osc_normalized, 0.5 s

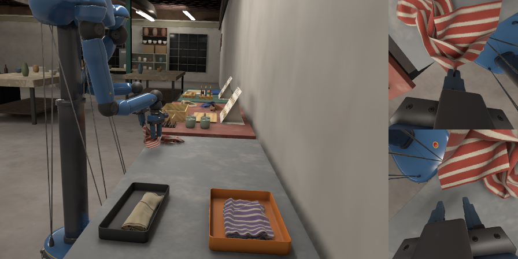R 322 103 877, 2 2 -100, 52 85 2, 41. L 216 250 912, 13 14 -98, -67 -72 -19, 3. Base. Camera 612 -1744 1342, -4 97 -22, 100 5 4

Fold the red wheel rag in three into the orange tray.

[-0.099, 0.041, -0.068, -0.010, 0.010, 0.080, 0.12, -0.034, 0.003, -0.053, -0.022, 0.007, 0.067, 0.89, 0.000, 0.000, 0.000]
